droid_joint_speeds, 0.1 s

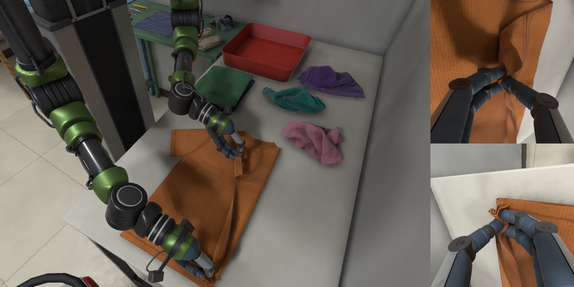R joints 13 -10 92 66 -25 109, 561 -255 33, 54 10 -83, -82 -16 -55, 0, tips 0 -5 146, 12 7 146, -12 7 146. L joints -51 -18 101 -75 -61 -91, 422 58 44, 54 10 -83, 82 16 55, 0, tips 0 7 145, 12 -5 147, -12 -4 147. Torso joints 696. Base. Camera 675 -367 659, -41 51 -76, 78 62 0

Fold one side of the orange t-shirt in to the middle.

[0.01, -0.01, -0.05, 0.23, 0.02, -0.22, 1.00, 0.000, 0.000, 0.000, 0.000, 0.000, 0.000, 0.000, 0.000, 0.000, -0.08, -0.03, -0.10, -0.11, -0.04, 0.21, 1.00, 0.000, 0.000, 0.000, 0.000, 0.000, 0.000, 0.000, 0.000, 0.000, 0.000, 0.000, 0.000, 0.00]
